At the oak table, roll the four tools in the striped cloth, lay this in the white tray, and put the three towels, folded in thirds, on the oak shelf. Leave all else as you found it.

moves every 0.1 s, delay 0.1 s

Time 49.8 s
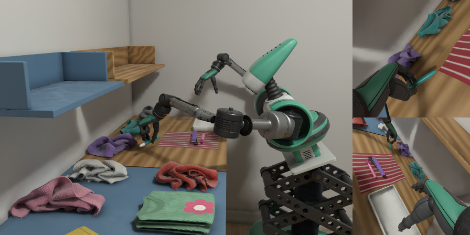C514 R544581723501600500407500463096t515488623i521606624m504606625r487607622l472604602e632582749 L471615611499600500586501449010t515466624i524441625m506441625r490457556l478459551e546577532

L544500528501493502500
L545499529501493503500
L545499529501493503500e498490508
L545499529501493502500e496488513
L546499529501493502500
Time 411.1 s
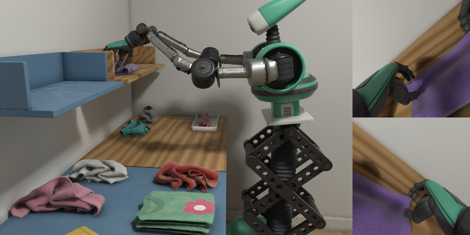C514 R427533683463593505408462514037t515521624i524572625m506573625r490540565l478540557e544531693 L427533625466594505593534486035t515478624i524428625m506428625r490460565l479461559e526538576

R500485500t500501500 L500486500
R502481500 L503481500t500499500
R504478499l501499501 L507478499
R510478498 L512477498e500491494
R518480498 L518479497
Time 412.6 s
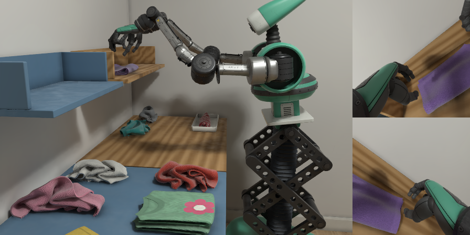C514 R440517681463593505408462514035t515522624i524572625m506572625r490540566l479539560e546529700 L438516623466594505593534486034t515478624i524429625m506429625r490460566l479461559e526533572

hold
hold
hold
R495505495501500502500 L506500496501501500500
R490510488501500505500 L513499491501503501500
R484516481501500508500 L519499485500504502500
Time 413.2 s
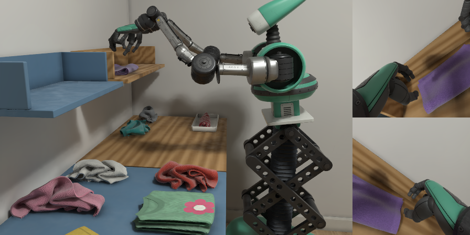C514 R439517681462592506409461514035t515522624i524572625m506572625r490540566l479539560e546530700 L439516623466594505593534485034t515478624i524429625m506429625r490460566l479461559e526534571

R480519477502500510500 L522498481500505502500
R481521478502500509500 L524500481501505501500
R485519481501500508500 L524501483501505501500
R491515488 L523503487500504501500
R496512494 L522504489500504501500
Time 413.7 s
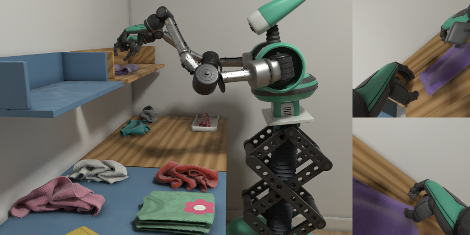C514 R430527670449586508415448513035t515522624i524572625m506572625r490540566l479539560e545537695 L450516614463592509590538478034t515478624i524429625m506429625r490460566l479461559e528543560

R499510498 L521505491501503501500
R500510498 L521506490501503501500
R500510497 L521506490500503501500
R500510497 L520505491500503501500
R500508497 L517504493500503501500
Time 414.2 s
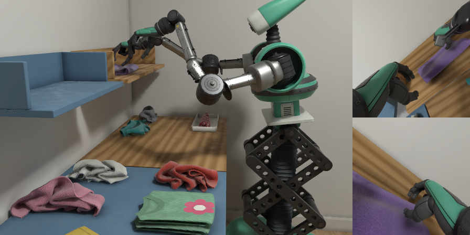C514 R429533668448585508416447513035t515522624i524572625m506572625r490540566l479539560e545540694 L461519609461591512587541473034t515478624i524429625m506429625r490460566l479461559e531551551

R500506499 L513504495500502501500
L507502497e503502493
Le501499495
R500501500
hold
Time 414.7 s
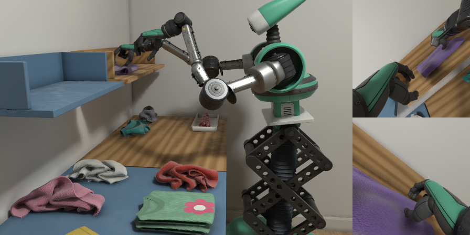C514 R429535667448585508416447513034t515523624i524572625m506572625r490540566l479539560e545542694 L467521606459591513586542471034t515478624i524429625m506429625r490460566l479461559e533554546

hold
R500500500
hold
R500501501
R501502507500501501500
R504502517500502501500t501498501
R506502526500503501500
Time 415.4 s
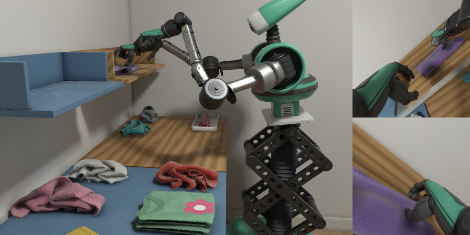C514 R429536668447585508416447513033t516523624i524572625m506572625r490540566l479539560e545543695 L467521606460591513586542471034t515478624i524429625m506429625r490460566l479461559e533553546

R507502533501504501500t499497501
R507502536501504501500t498497500
R507502536500504501500t497496500e509505523
R507502536500504501500
R507501537500504501500t496495500
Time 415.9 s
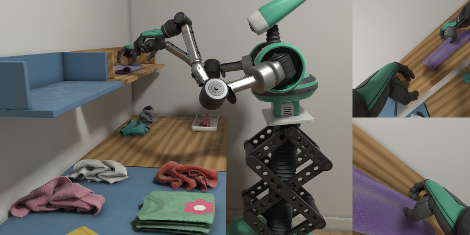C514 R432536684446583511418445518032t517524624i524572625m506572625r490540566l479539560e549547705 L467521606460591513586542471034t515478624i524429625m506429625r490460566l479461559e533553546

R508502537501504500500
R508502536501504500500t496495500
R507502536500504501500
R507501537500504501500t497495501
R507502536501504501500
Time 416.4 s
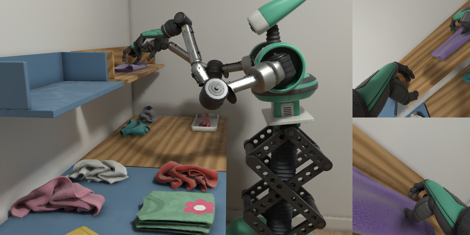C514 R436536702446583515421444523034t515523624i524572625m506572625r490540566l479539560e553549714 L467521606460591513586542471034t515478624i524429625m506429625r490460566l479461559e533553546

R507502534501504501500
R506502533500504501500
R505503532500504501500
R505503531501505501500e509499513
R505502531501505501500
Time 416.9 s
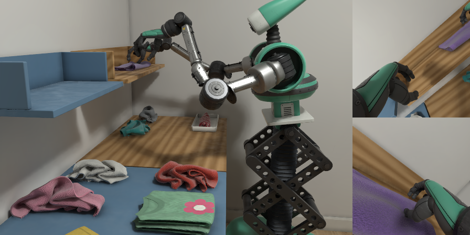C514 R440536719445581519424442528035t515522625i524572625m506572625r490540566l479539560e558551721 L467521606460591513586542471034t515478624i524429625m506429625r490460566l479461559e533553546

R505502532501504500500
R505503531501504500500
R506503531500504501500
R506503531500504501500
R505503532501505501500
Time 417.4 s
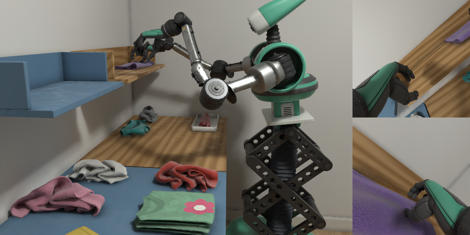C514 R443536734446580524427440533035t515522625i524572625m506572625r490540566l479539560e562550726 L467521606460591513586542471034t515478624i524429625m506429625r490460566l479461559e534553546

R505503531501505501500 L500500501
R505503531501504501500
R505503531500504500500
R505503529500504500500
R504502524501503501500t497496500
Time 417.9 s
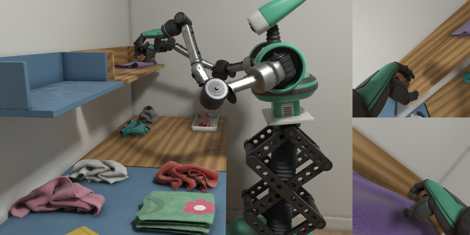C514 R445536749446579529431439538035t515522625i524572625m506572625r490540566l479539560e565550730 L467521606460591513586542471034t515478624i524429625m506429625r490460566l479461559e534553546

R502503516501502501500
R501503508
hold
hold
Rt498496500
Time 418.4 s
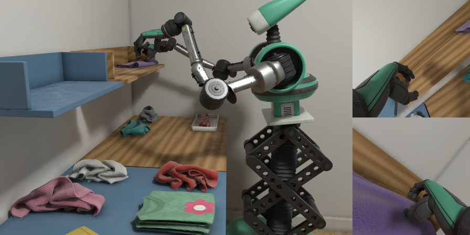C514 R447535756446579531432438540034t515522624i524572625m506572625r490540566l479539560e566549731 L467521606460591513586542471034t515478624i524429625m506429625r490460566l479461559e534553546

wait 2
R500502503500498500500
R500502504500496500500
R501503506500494499500
R501503506500493499500t499497500
R501502507500492500500
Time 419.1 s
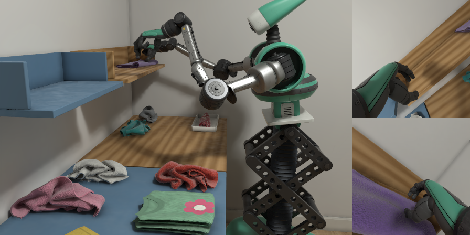C514 R447536757445579527430439536034t515522624i524572625m506572625r490540566l479539560e567549732 L467521606460591513586542471034t515478624i524429625m506429625r490460566l479461559e534553546

R501502507500492500500
R501501506500493500500t498496501
R501501504500494501500
R501501503
hold
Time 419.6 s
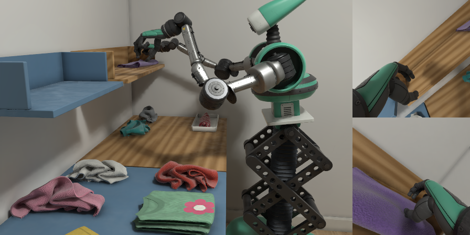C514 R447535759442579520426438527034t515522624i524572625m506572625r490540566l479539560e569548734 L467521606460591513586542471034t515478624i524429625m506429625r490460566l479461559e534553546

R500502502
hold
R500501501
R500496501e501495502
R501490500
R504479497500499499500
R508472491500498498500
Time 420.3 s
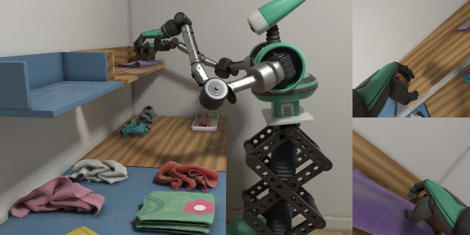C514 R447534759442579521426438527037t514520625i524572625m506572625r490540566l479539560e570547735 L467521606460591513586542471034t515478624i524429625m506429625r490460566l479461559e533553546

R515472484500497497500t501502500
R521479477499497496500
R524483474499496495500t501503499
R525485473498496495500
R525486473498496495500t501501500
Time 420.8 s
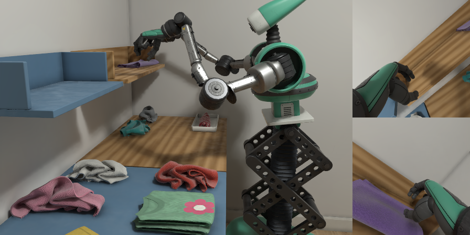C514 R456522750446582517421443524036t514521625i524572625m506572625r490540566l479539560e571543737 L467521606460591513586542471034t515478624i524429625m506429625r490460566l479461559e533553546

R524487474498496495500
R518490479499497496500
R512493487499498497500
R506497494
R502498498500499499500
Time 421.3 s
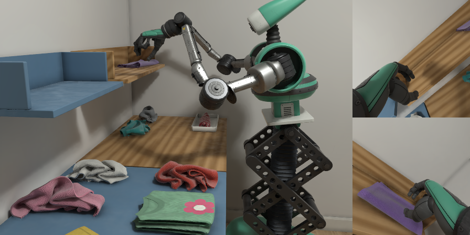C514 R466516738451586512417449521035t515522625i524572625m506572625r490540566l479539560e574542739 L467521606460591513586542471034t515478624i524429625m506429625r490460566l479461559e533553546

hold
hold
R504502499t500497500i500503500m500503500 L502502501t500504500i500497500m500496500
R509504497499499499500t500495500i500505500m500505500 L504506504t500506500i500495500m500494500
R518508494499498498500t500495500 L508514510500500499500m500495500
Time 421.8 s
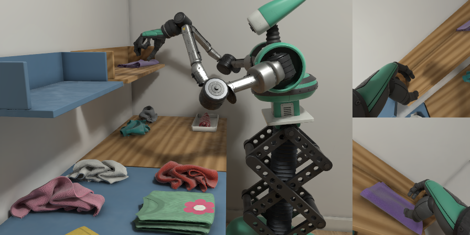C514 R467516738451587512416450520036t515522625i524572625m506572625r490540566l479539560e574542739 L467521606460591513586542471035t515478624i524428625m506428625r490460566l479461559e534554546

R527512491499497497500 L512521515500501498500
R534516489499497496500e529505516 L514525518500500498500
R537517488499497495500 L515527519499500498500
R537520488499497495500 L516529520499500498500
R533522488499497495500 L514530520499500498500
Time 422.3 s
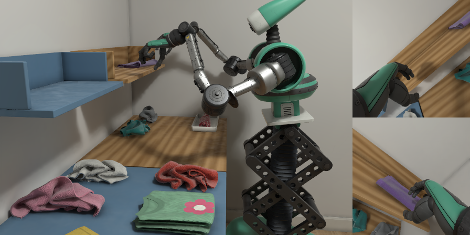C514 R481523733455589509413455517045t515517625i524576625m506577625r490540566l479539560e586545746 L473532614462592513587540471045t515483624i524424625m506423625r490460566l479461559e536560547

R523528490499497495500 L510532520499500498500
R513534493499498496500 L507533520499501498500
R505540495499499496500 L503535521499501497500
R500543496 L501536521
R498544497500500497500 L501536521500501498500
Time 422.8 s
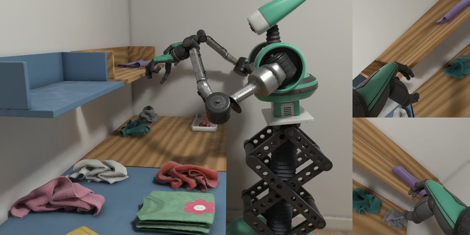C514 R492537728461592506409460514045t515517625i524576625m506577625r490540566l479539560e601547751 L478547623465593511588536469045t515483624i524424625m506423625r490460566l479461559e539568550

R497544497500500497500 L501536520500501498500
R497544496499500497500 L501536520499501498500
R497545497499500497500 L501536521499501498500
R497544498500500497500e505506499 L500536521
R497544497500500497500 L501536520499501498500
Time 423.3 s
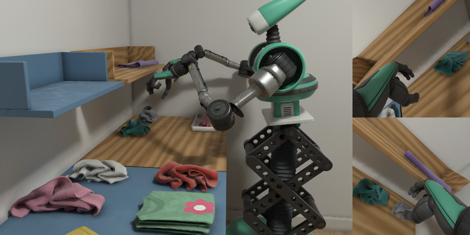C514 R491560726466594505407466514045t515517625i524576625m506577625r490540566l479539560e606551751 L478566634469595511589532468045t515483624i524424625m506423625r490460566l479461559e542576555

R498544497499500497500 L501536520e504509509
R498544496 L501535520500501498500e504509509
R497541497500500498500 L500533519e504508510
R498536498500500498500 L500528517500500499500
R499525498500500498500 L501521512499500499500
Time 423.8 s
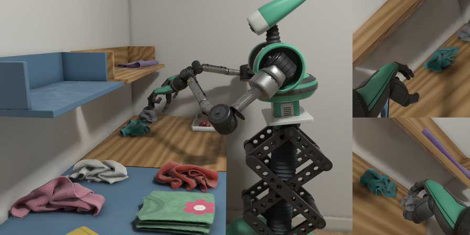C514 R490586724471596504405471514045t515517625i524576625m506577625r490540566l479539560e606557749 L478587646473596510590529466045t515483624i524424625m506423625r490460566l479461559e545581560

R500515499 L501512507
L501505502
R500502499
hold
L500499500
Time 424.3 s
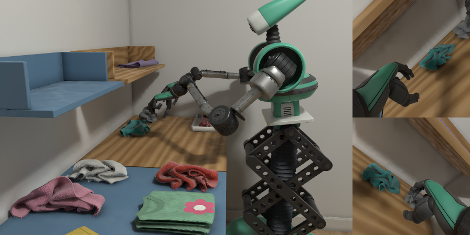C514 R490594724473596504405472514045t515517625i524576625m506577625r490540566l479539560e606560748 L478593650474596509590528466045t515483624i524424625m506423625r490460566l479461559e546582562

Rt500505500i500498500m500497500
R500500500499502500500t500507500i500495500m500495500 L500499499
R499501498498504501500 L500499498501500499500
R497504496496507502500i500496500m500495500 L501498495
R495507494494510503500t500504499i500499500m500498500 L501498493502500498500
